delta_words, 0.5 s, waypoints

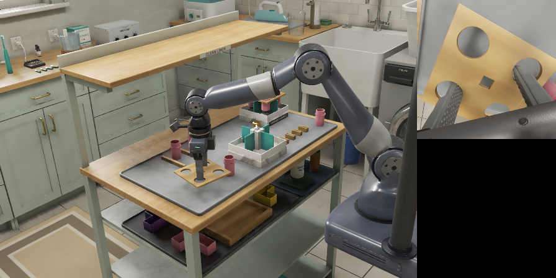R -57 686 1242, 0 100 0, 14 0 99, 70. Base. Camera 761, -2 42 91, 100 5 0

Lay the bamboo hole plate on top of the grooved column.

R right 69 up 62 away 74 ccw 3 close 10 B500500500
